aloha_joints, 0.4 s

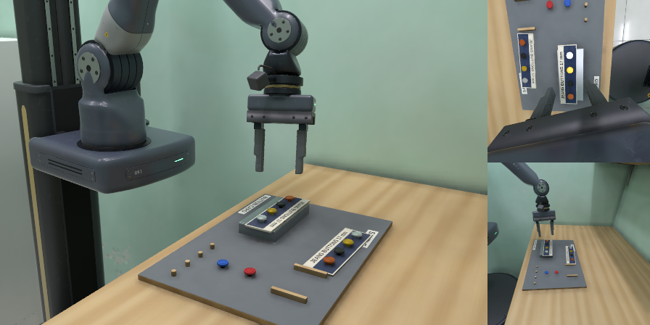R joints -6 34 95 -18 45 -93, 507 1 110, 13 -20 -97, -93 -37 -4, 58. Torso joints 473. Camera 934 -668 355, -58 76 -29, 80 61 2
[-0.108, 0.601, 1.663, -0.309, 0.792, -1.631, 0.53, 0.473]

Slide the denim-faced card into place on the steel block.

[-0.221, 0.519, 1.749, -0.582, 0.776, -1.526, 0.53, 0.473]
